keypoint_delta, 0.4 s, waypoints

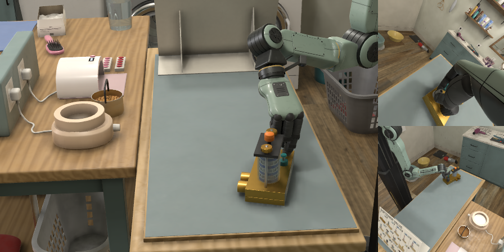R 217 730 1372, -1 100 -3, 22 -3 -97, 1, tips 20 41 148, 22 68 150, 8 54 76, -14 51 68. Base. Camera 808, -1 44 90, 100 3 0

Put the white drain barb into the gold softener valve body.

R500508499501500496499501505t503527490i505472488m500500501r500499501 B500500500
